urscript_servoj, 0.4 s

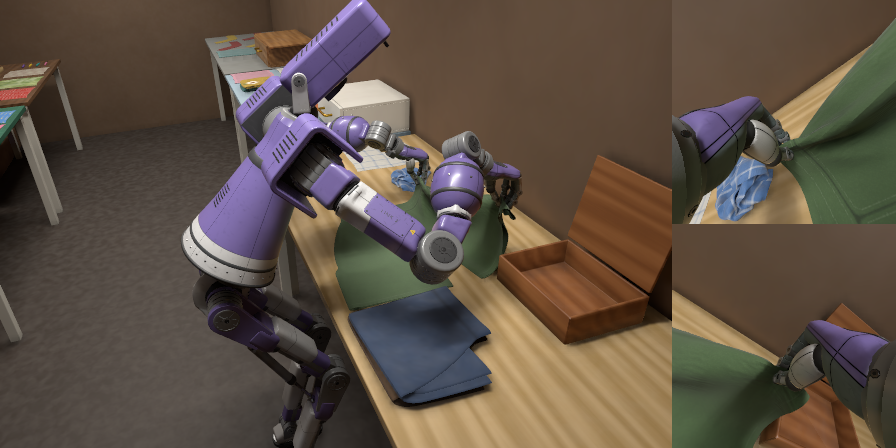R joints 75 42 -35 120 30 -91 45, 564 -182 187, 20 -1 -98, 98 -1 20, 0, tips 17 36 125, 22 49 125, 8 49 126, -12 47 122. L joints 66 59 -49 125 25 -71 59, 523 211 91, 19 0 -98, -98 1 -19, 1, tips 15 -36 125, 22 -52 126, 4 -53 126, -12 -47 122. Torso joints 385. Base. Camera -188 -1211 820, 24 84 -49, 95 -31 -5
servoj([1.3070, 0.7261, -0.6085, 2.1010, 0.5291, -1.5923, 0.7898]) # right
rq_move(255) # right
set_thumb([0.017, 0.036, 0.125]) # right
set_index([0.022, 0.049, 0.125]) # right
set_middle([0.008, 0.049, 0.126]) # right
set_ring([-0.012, 0.047, 0.122]) # right
servoj([1.1589, 1.0233, -0.8516, 2.1844, 0.4434, -1.2312, 1.0234]) # left
rq_move(251) # left
set_thumb([0.015, -0.036, 0.125]) # left
set_index([0.022, -0.052, 0.126]) # left
set_middle([0.004, -0.053, 0.126]) # left
set_ring([-0.012, -0.047, 0.122]) # left
set_torso([0.385])
set_base([0.000, 0.000, 0.0000])

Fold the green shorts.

servoj([1.3064, 0.7415, -0.5912, 2.1541, 0.5429, -1.6263, 0.8048]) # right
set_thumb([0.020, 0.070, 0.108]) # right
set_index([0.018, 0.029, 0.116]) # right
set_middle([0.005, 0.038, 0.120]) # right
servoj([1.1494, 1.0363, -0.8457, 2.2105, 0.4335, -1.2362, 1.0379]) # left
rq_move(255) # left
set_thumb([0.019, -0.072, 0.108]) # left
set_index([0.019, -0.031, 0.116]) # left
set_middle([0.005, -0.043, 0.120]) # left
set_ring([-0.012, -0.048, 0.122]) # left
set_base([0.000, 0.000, -0.0002])
